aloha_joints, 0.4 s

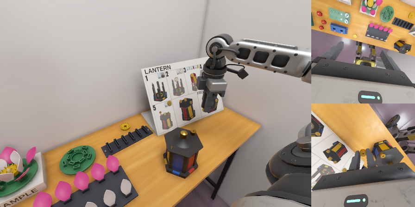R joints 41 96 -36 108 -84 93 -40, 332 -472 181, 0 -1 -100, -81 59 0, 19. L joints 153 22 -123 74 -35 104 -138, 400 140 469, 0 0 -100, 0 -100 0, 110. Torso joints 370. Base. Camera 109 -56 483, 65 -52 -55, -63 -78 0
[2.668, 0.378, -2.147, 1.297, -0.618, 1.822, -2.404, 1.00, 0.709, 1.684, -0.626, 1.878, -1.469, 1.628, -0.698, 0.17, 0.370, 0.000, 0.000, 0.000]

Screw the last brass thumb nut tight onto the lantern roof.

[2.668, 0.379, -2.147, 1.298, -0.618, 1.822, -2.404, 1.00, 0.722, 1.630, -0.583, 2.022, -1.471, 1.681, -1.058, 0.00, 0.370, 0.000, 0.000, 0.000]
